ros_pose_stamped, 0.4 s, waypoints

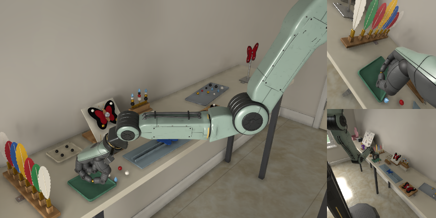R 526 425 17, 0 0 -100, 92 40 0, 0, tips 22 43 128, 24 68 130, 8 52 82, -13 50 73. Base. Camera -185 848 694, 62 -65 -45, -71 -70 3
pose: {position: {x: 0.5260, y: 0.4250, z: 0.0171}, orientation: {x: 0.548, y: 0.837, z: 0.002, w: 0.000}}
gripper: {position: 0.0000}
thumb: {thumb_x: 0.0222, thumb_y: 0.0431, thumb_z: 0.1282}
index: {index_x: 0.0245, index_y: 0.0681, index_z: 0.1303}
middle: {middle_x: 0.0079, middle_y: 0.0525, middle_z: 0.0819}
ring: {ring_x: -0.0132, ring_y: 0.0497, ring_z: 0.0726}
base: {forward: 0.0000, left: 0.0000, turn_left: 0.000}

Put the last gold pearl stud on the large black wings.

pose: {position: {x: 0.5258, y: 0.3799, z: 0.0666}, orientation: {x: 0.564, y: 0.826, z: 0.001, w: -0.002}}
thumb: {thumb_x: 0.0224, thumb_y: 0.0448, thumb_z: 0.1276}
index: {index_x: 0.0245, index_y: 0.0663, index_z: 0.1294}
middle: {middle_x: 0.0079, middle_y: 0.0524, middle_z: 0.0810}
ring: {ring_x: -0.0132, ring_y: 0.0497, ring_z: 0.0725}
